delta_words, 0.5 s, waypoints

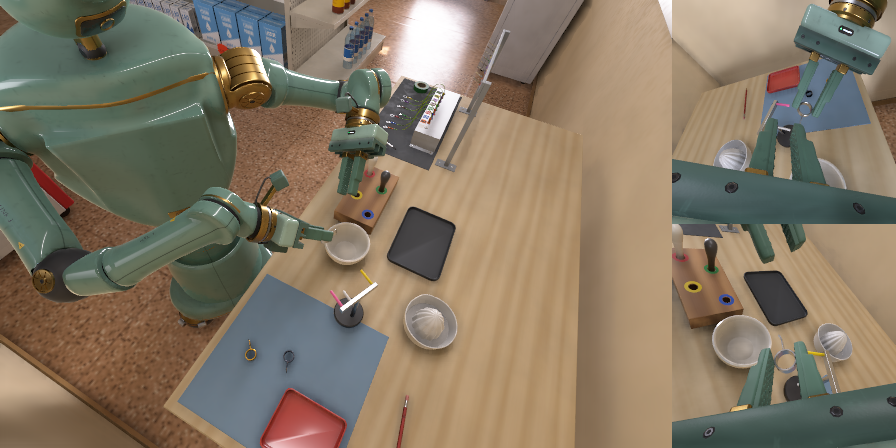R 9 518 327, 80 55 23, 55 -54 -64, 23. L 56 453 393, -17 50 -85, -71 54 46, 16. Camera 1528, 6 83 56, 100 -7 0

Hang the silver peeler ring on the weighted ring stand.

R right 4 up 8 away 7 tipnear 2 ccw 1 tipright 1 close 23 L left 9 down 48 near 12 tipaway 4 cw 6 tipright 5
